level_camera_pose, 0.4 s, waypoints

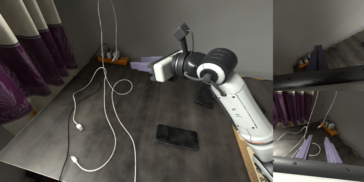R 9 248 405, -61 38 69, 75 0 67, 39. L -124 49 558, 48 60 64, 80 -1 -59, 1. Base. Head 5 44. Camera 435, 0 69 72, 100 0 0
R502562351439538569575500567039 L469512389548560564580499441001 B500500500 E500500

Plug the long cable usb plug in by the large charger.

R502562351438538569574500567039 L474505374565558549561500421000 E500499
